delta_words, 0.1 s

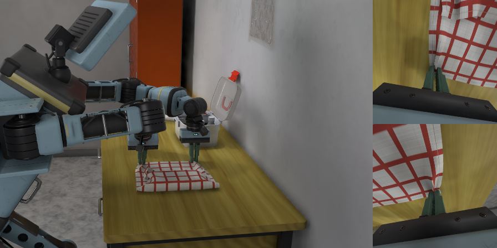R -149 637 1609, -7 93 35, -98 0 -19, 4. L 51 639 1641, 1 100 -6, -98 0 -18, 7. Base. Camera 653, 1 29 96, 100 -3 0

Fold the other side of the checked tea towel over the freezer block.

R right 3 down 3 tipaway 0 close 1 L left 3 down 4 close 2
